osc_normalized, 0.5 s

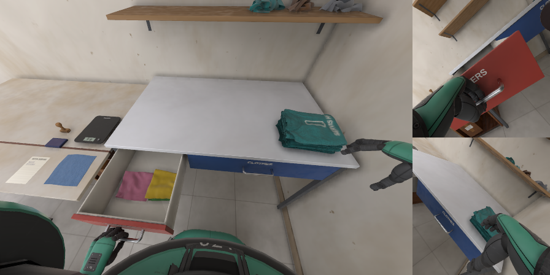R 335 -401 1003, 15 11 -98, 93 33 18, 88, tips 15 -5 125, 21 99 125, 4 98 125, -13 99 122, -28 99 105. L 123 327 713, 44 0 -90, -90 -2 -44, 0, tips 16 -42 122, 22 -53 123, 4 -54 123, -12 -58 121, -27 -60 109. Base. Head 6 46. Camera 109 8 1353, 64 7 -76, 10 -99 -1

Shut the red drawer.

[0.000, 0.000, 0.000, 0.000, 0.000, 0.000, -0.83, 0.000, 0.000, 0.000, 0.000, 0.000, 0.000, 0.000, 0.000, 0.000, 0.000, 0.000, 0.000, 0.000, 0.000, 0.000, 0.328, 0.003, 0.004, 0.007, -0.014, 0.001, 1.00, 0.005, -0.011, -0.005, -0.003, 0.000, 0.002, 0.000, 0.009, -0.004, -0.002, 0.009, -0.003, 0.003, 0.009, -0.001, -0.002, 0.000, 0.002, 0.000, 0.000]
